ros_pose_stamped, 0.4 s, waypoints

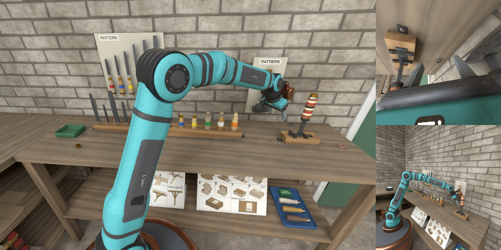R 329 -842 106, 9 -52 -85, 99 16 0, 74. Camera -296 -140 507, 83 -26 -49, -31 -95 -1
pose: {position: {x: 0.3286, y: -0.8424, z: 0.1059}, orientation: {x: 0.622, y: 0.733, z: -0.177, w: 0.211}}
gripper: {position: 0.0742}

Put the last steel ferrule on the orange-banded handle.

pose: {position: {x: 0.3229, y: -0.9871, z: 0.0515}, orientation: {x: 0.653, y: 0.689, z: -0.216, w: 0.229}}
